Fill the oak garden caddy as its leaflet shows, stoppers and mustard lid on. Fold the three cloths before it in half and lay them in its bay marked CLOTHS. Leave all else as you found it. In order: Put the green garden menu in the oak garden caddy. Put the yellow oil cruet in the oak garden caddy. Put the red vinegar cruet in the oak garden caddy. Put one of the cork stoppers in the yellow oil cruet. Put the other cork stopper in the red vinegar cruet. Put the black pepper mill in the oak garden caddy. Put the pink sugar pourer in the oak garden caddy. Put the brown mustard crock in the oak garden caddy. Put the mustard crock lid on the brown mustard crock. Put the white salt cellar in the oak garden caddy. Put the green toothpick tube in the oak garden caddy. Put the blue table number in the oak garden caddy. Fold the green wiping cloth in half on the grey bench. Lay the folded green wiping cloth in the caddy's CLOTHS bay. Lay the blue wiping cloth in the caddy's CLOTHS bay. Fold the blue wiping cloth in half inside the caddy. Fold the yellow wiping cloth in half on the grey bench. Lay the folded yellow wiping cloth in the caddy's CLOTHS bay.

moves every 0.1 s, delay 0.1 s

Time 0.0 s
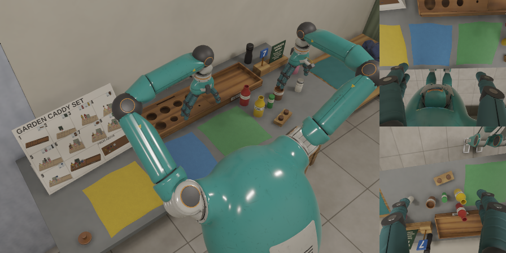C548 R612749547500600500414500449126t500425646i512574647m488574647e652691484 L511734489500600499585500552126t500575645i512426647m488426647e453691445

hold
B500499502
B501495506
B503489512
B505484518
B506479524
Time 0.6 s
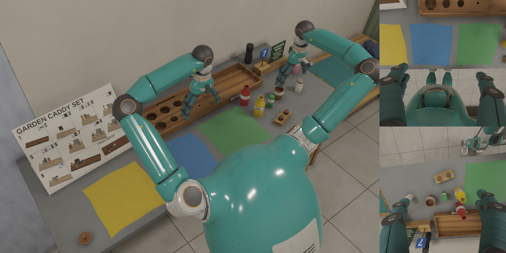C548 R610748552500600500416500446126t500425646i512574647m488574647e652691490 L511734490500600500583500555126t500575645i512426647m488426647e454691444

B507475529
B508471534
B509468538
B510466540
B511465542
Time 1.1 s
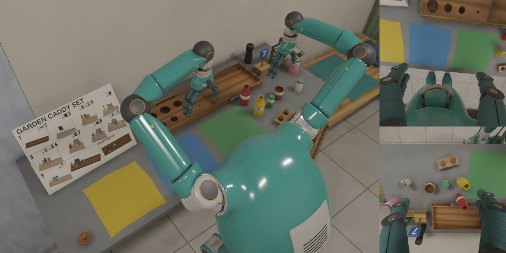C548 R602749570500600500423500436126t500425646i512574647m488574647e651691514 L512734496500600500576500565126t500575645i512426647m488426647e461691443

B511464543
B510464543
B510464542
B510466540
B510468538
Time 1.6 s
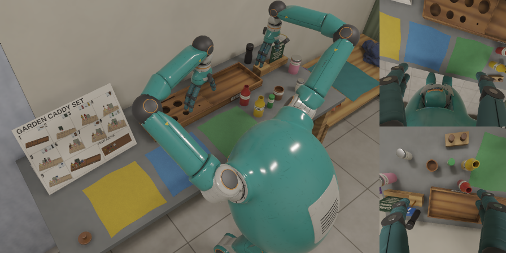C548 R589749591500600500435500424126t500425646i512574647m488574647e646691543 L511734504500600500564500577126t500575645i512426647m488426647e470691443

B509471534
B507475530
B506479525
B504483520
B503488514
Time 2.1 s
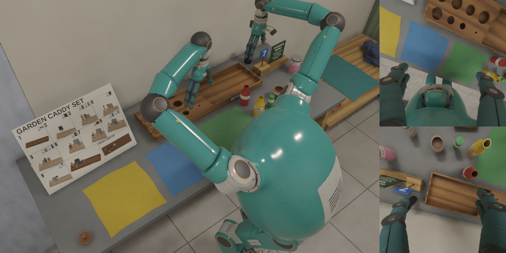C548 R578749604500600500443500418126t500425646i512574647m488574647e640691562 L510734509500600499556500583126t500575645i512426647m488426647e475691444

B502494508
hold
hold
hold
hold
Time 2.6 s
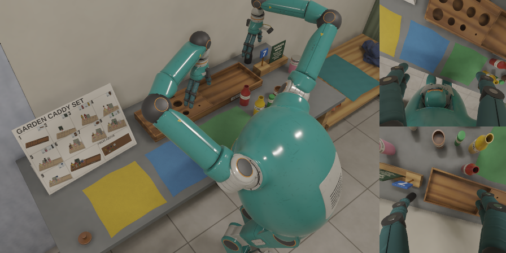C548 R576748605500600500444500417126t500425646i512574647m488574647e639691565 L509734509500600499555500584126t500575645i512426647m488426647e475691444

hold
hold
hold
R502500501500499500500t500503500i500497500m500497500 L497501497
R504500504500497500500t500512500i500489500m500489500 L494502493
R507501508500494500500i500488500m500488500 L489503487
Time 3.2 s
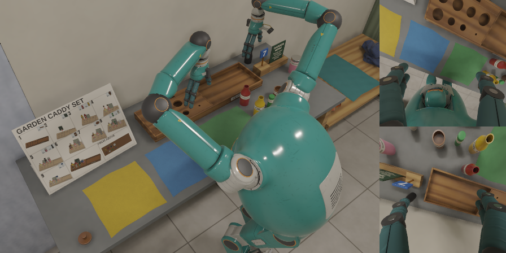C548 R576749605500600500445500416126t500427646i512572647m488572647e639692565 L509735508500600499555500584126t500575645i512426647m488426647e475691443

R510501511500491500500t500510499i500489499m500489499 L483504480
R514501514500488500500t500507499i500490499m500490499 L477505474
R517501517500486500500t500506500i500489500m500489500 L474506470
R518502518500485500500t500506500i500488500m500488500 L472507468
R518502519500485499500t500506500i500487500m500487500 L472506468e489508461
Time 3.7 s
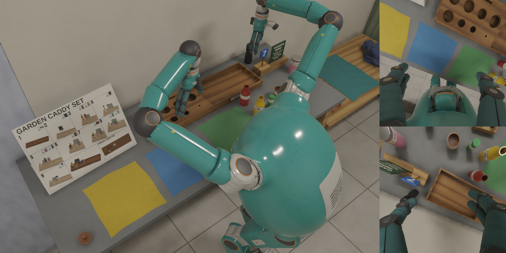C548 R583749613499600500463499407094t500442646i512553647m488553647e641694565 L498737495500600500555500584126t500575645i512426647m488426647e467696427

R518501519500485499500t500507500i500488500m500488500 L472506468e492508461
R518501519501485500500t500508500i500488500m500488500 L472507468e493510461
R518502518501485500500t500509500i500488500m500488500 L472507468500500500500e495511462
R518502518500485499500t500509500i500488500m500488500 L473506468
R518503518500485499500t500509500i500495500m500495500 L474508467
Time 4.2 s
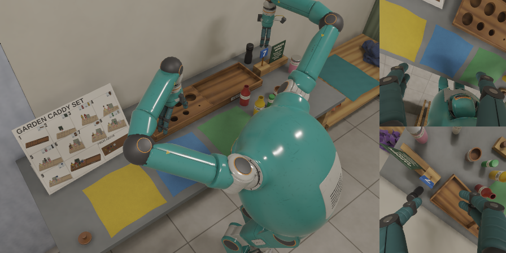C548 R593750623499600500491500400066t500453646i512536647m488536647e642697567 L483741478500600500555500584126t500575645i512426647m488426647e464701405

R518501519500485500500t500509500i500495500m500495500 L475508467
R519501519500485500500t500512500i500496500m500496500 L478510465
R519502519500485499500t500512500 L481511463
R518502519501485499500t500507499i500493499m500493499 L484512462
R517502518501485500500t500502500i500499500m500499500 L486513462
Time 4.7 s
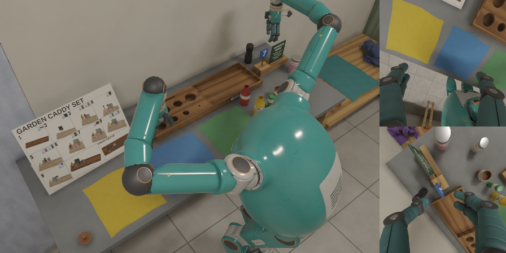C548 R603751633500600499519499402043t500468646i512528647m488528647e642700570 L471746459501600500555500584126t500575645i512426647m488426647e467708384

R516502516500485500500t500502500 L488514462
R514502514500485500500 L488514461500500501500
R511503512500485500500 L489515461
R511505511500485499500 L489514461
R515512515500488499500 L488514461
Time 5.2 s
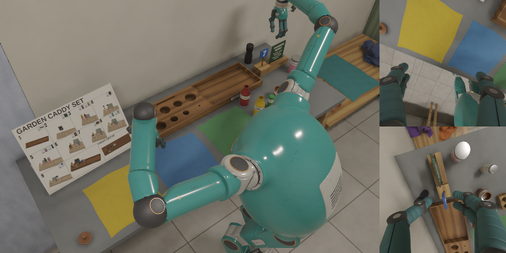C548 R611752641499600500545500411039t500471645i512527647m488527647e640704574 L465754438500600501555500584126t500575645i512426647m488426647e478712364

R518519519500491500500 L489514463
R516523517501494500500 L491512467
R512523512501495500500 L492510473
R507517507500496500500 L494507481e512504490
R504510503500497500500 L496504489
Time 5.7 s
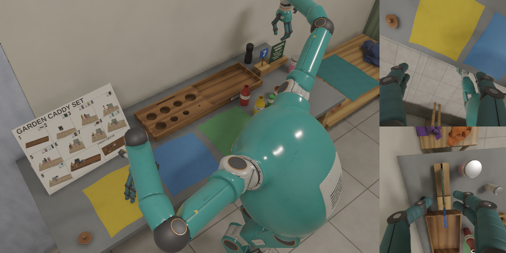C548 R618763649500600500558500418039t500471645i512527647m488527647e639709577 L460760420500600500555500584126t500575645i512426647m488426647e491714352

R501505501 L498501496
hold
hold
L500500500
R500500500t500504500i500496500m500496500
R500502500t500505500i500495500m500495500
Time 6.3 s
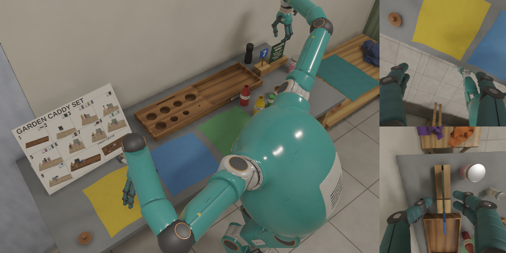C548 R619765649500600500559500419038t500472645i512527647m488527647e639709577 L459761418500600500555500584126t500575645i512426647m488426647e491715351

R500506500t500505500i500495500m500495500
R500511499500501499500t500505500i500495500m500495500
R500516499t500505500i500495500m500495500
R500520499t500502500i500499500m500499500
R499522499t500508497i500494498m500494498
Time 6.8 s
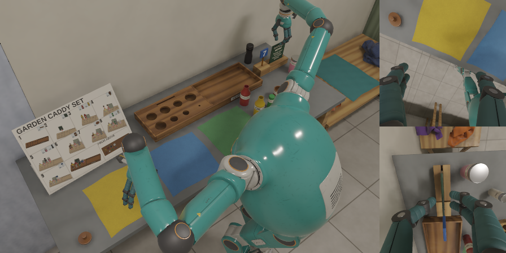C548 R619771649501600500558500419023t500479645i512520647m488520647e639709577 L459761418500600500555500584126t500575645i512426647m488426647e491715351

R500522499t500503499i500497499m500497499
R500519500t500510497i500492498m500492498
R500513500t500498502i500501501m500501501
R500507500t500503500i500498500m500498500
R500503500t500495502i500503501m500503501
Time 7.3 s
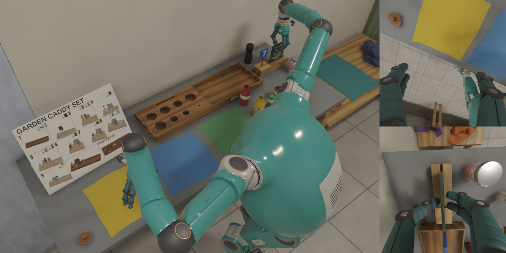C548 R619780649501600500558500419014t500484644i512516646m488516646e639710578 L459761418500600500555500584126t500575645i512426647m488426647e491715351

Ri500502501m500502501
hold
hold
Rt500504500i500496500m500496500
Ri500495500m500495500
Rt500505500i500495500m500495500
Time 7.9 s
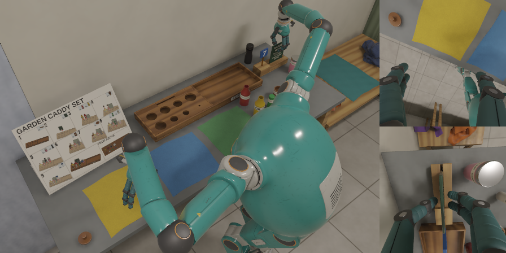C548 R619780649501600500558500419016t500483645i512516647m488516647e639710578 L459761418500600500555500584126t500575645i512426647m488426647e491715351

Rt500505500i500495500m500495500
Rt500504500i500495500m500495500
Rt500505500i500495500m500495500
Rt500505500i500495500m500495500
Rt500499500i500495500m500495500
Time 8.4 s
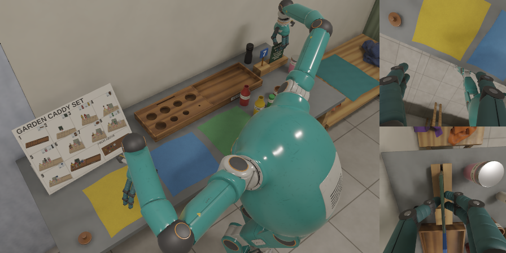C548 R619780649501600500558500419003t500489646i512509647m488509647e639710578 L459761418500600500555500584126t500575645i512426647m488426647e491715351

Rt500506497i500495498m500495498
Rt500513493i500490495m500490495
Rt500521489i500487493m500487493
Rt500519490
Ri500487494
Rm500487494
